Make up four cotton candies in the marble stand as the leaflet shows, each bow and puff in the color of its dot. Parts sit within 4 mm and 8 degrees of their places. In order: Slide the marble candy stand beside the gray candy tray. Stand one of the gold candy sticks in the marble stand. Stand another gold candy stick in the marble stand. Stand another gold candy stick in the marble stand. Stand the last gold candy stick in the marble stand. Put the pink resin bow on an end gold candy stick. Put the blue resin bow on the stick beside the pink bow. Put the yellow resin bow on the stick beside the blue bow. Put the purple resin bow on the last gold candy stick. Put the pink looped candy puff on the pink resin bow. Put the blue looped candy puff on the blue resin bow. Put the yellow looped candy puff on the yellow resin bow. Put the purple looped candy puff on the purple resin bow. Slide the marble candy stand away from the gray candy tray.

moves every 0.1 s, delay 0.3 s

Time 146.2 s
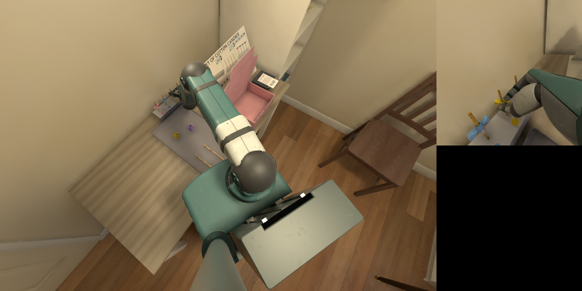C566 R430714436425562524530499595001t515534624i516555626m506544568e483607359 E470566

Rt500497500i499503500
Rt500495500i499505500
Rt500489500i499514499m500500502
Rt500493500i499511499
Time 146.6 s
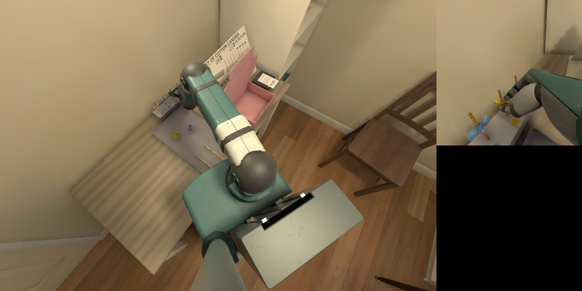C566 R430714436425562524530499595002t515533625i516556626m506544568e483607359 E470566

Rt500497500m500500502
Ri500502500m500500502
Rm500500502
Rm500500502
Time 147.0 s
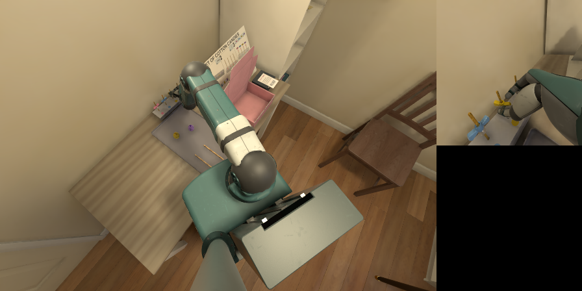C566 R430714436425562524530499595016t515524625i515566625m506544570e483607359 E470566

Rm500500502
hold
Rm500500502
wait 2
R503496497
R505493494
R506491493500500500500
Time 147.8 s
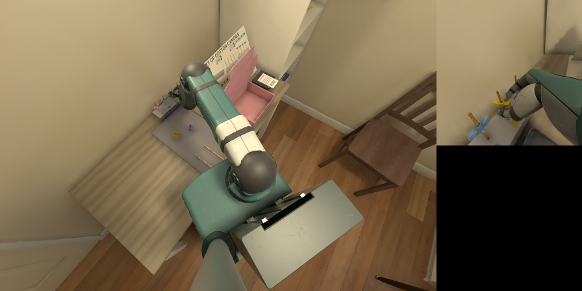C566 R430714436425562524530499595016t515525625i515569626m507544574e483607359 E470566

R506491493
R505493491499500499500
R503495489498499497500
R500499486498498496500
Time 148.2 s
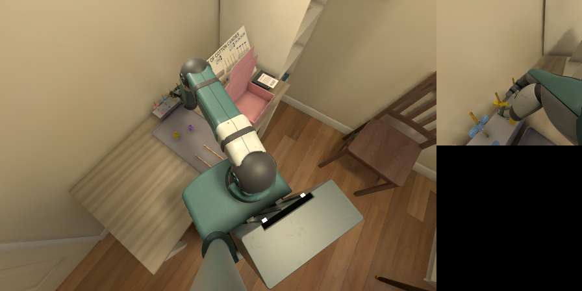C566 R432712434425562524530499595016t515525625i515569626m507544574e483603359 E470566

R497503486499497497500
R494507489499497496500
R492509493499496496500
R492509496499496496500
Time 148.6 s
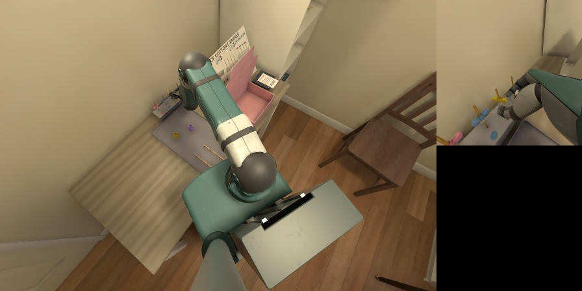C566 R434710429427565522529500596016t515525625i515569626m507544574e483598358 E470566

R493508498499497496500
R496505499
R499502499500499499500
hold
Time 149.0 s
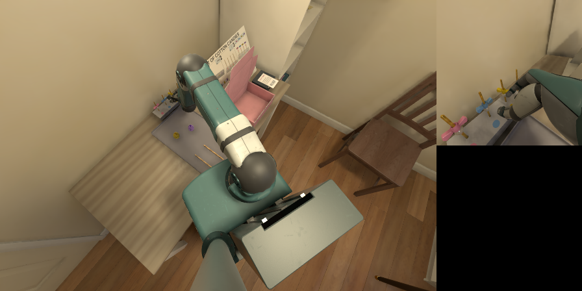C566 R431714425430569517523500597016t515525625i515569626m507544574e481599357 E470566

hold
R503499502500501500500
R507499505
R508500508500502500500
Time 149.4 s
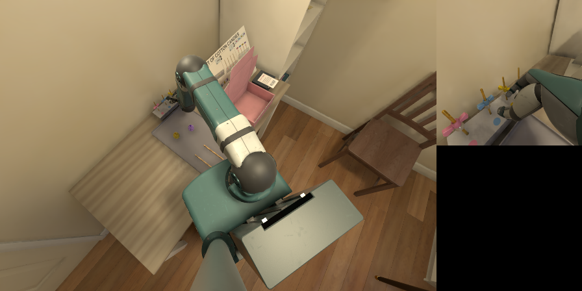C566 R430715425431571516522500598016t515525625i515569626m507544574e481600357 E470566

R506500510
R503500510500501500500
R500500508
R498500507
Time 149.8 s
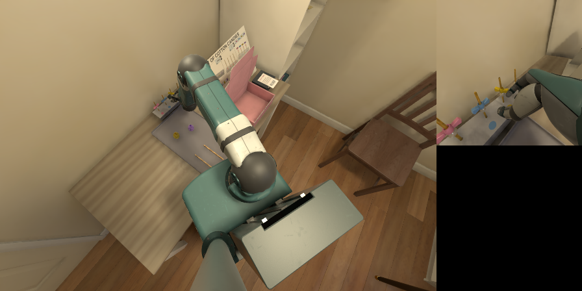C566 R432715427431571517524500597016t515525625i515569626m507544574e482600358 E470566

R498500506
R500500504
R501499502
hold
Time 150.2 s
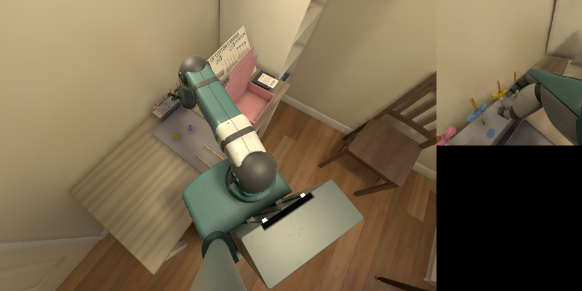C566 R432715431432571517524500597016t515525625i515569626m507544574e483601358 E470566

R500500500
hold
hold
hold
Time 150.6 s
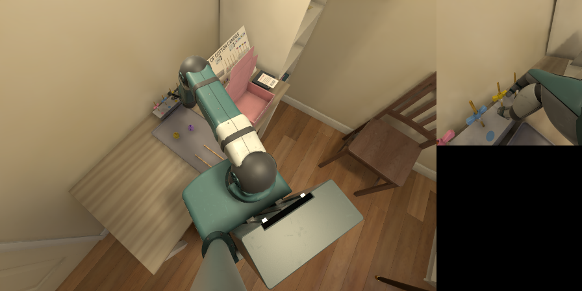C566 R432715432432571518524499597016t515525625i515569626m507544574e483602359 E470566

hold
hold
R499500502
R499500503
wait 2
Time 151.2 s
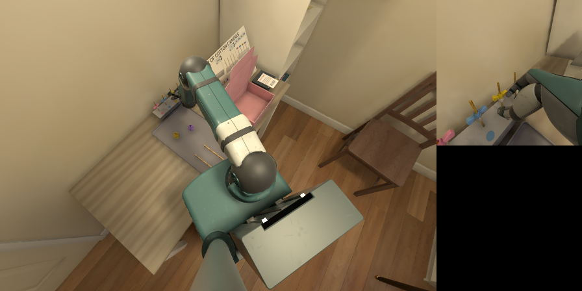C566 R432715432432571518524499597016t515525625i515569626m507544574e483602359 E470566

hold
R500491500
R500482500
R501477500
